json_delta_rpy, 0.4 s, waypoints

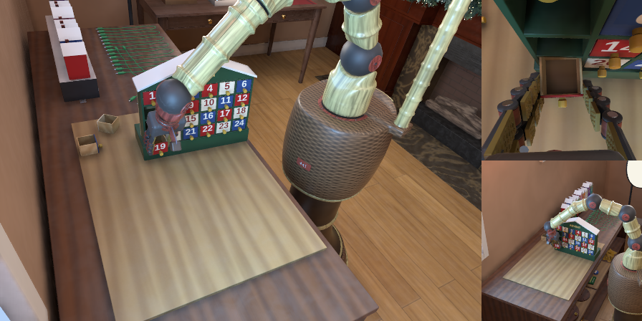R 630 -268 101, -14 -47 -87, -96 28 0, 49. Camera 1095 444 778, -58 -48 -65, -70 70 11

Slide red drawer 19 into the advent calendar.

{"arm": {"position": {"x": -1.1, "y": -10.8, "z": 3.3}, "rotation": {"roll": 3.0, "pitch": -1.0, "yaw": -3.0}, "grip": 0.33}}
